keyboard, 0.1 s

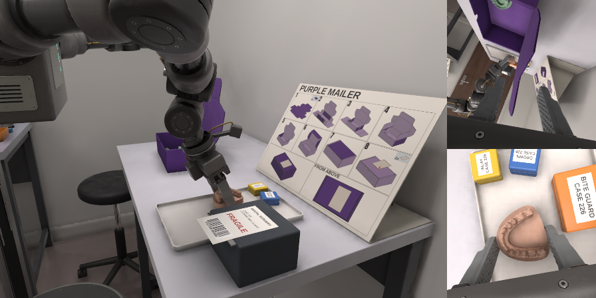R 0 295 599, 37 91 18, 43 0 -90, 63. L -98 89 1139, 19 57 -80, 93 17 33, 44. Base. Camera 330, 0 29 96, 100 0 0

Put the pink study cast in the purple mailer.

R> a2 r20 w7 x10
